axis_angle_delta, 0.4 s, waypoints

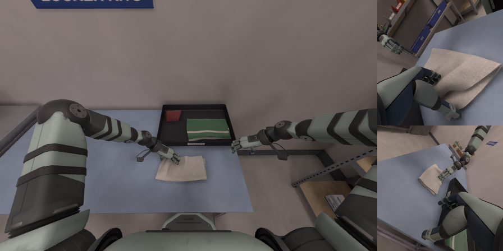R 417 -255 929, 0 0 -100, 17 99 0, 66, tips 12 0 104, 18 79 106, 3 79 105, -10 79 102. L 423 103 817, -1 -6 -100, 22 97 -5, 80, tips 13 8 104, 17 -85 105, 3 -85 105, -10 -86 102. Base. Head 0 50. Camera 131 -1 1467, 64 0 -77, 0 -100 0

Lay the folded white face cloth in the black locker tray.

right position: 0.0 0.0 0.0; gripper: 6.6; thumb: 0.0 -0.1 0.0; index: 0.0 0.1 -0.1; middle: 0.1 0.0 0.0
left position: 0.2 0.7 3.4; rotation: 0.97 0.22 0.14 1.0; gripper: 6.7; thumb: 0.0 -0.6 0.0; index: 0.0 0.7 0.0; middle: 0.0 0.6 0.0; ring: 0.0 0.6 0.0
base: 0.0 0.0 0.0
